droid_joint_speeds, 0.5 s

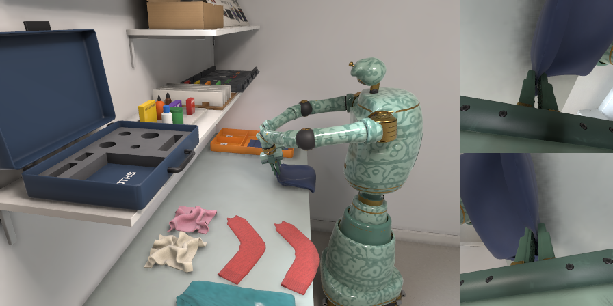R joints 88 9 -98 61 135 -104 -7, 502 -40 875, -31 6 -95, 95 2 -31, 7. L joints 90 16 -100 68 137 -103 -7, 499 87 879, -33 -6 -94, -95 -1 33, 6. Torso joints 316. Base. Camera 432 1607 1606, 19 -91 -38, -98 -20 0

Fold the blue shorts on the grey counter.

[-0.07, -0.09, 0.01, -0.24, 0.02, -0.05, -0.12, 0.96, -0.07, -0.09, 0.01, -0.23, 0.03, -0.05, -0.10, 0.95, 0.000, 0.000, 0.000, 0.000]
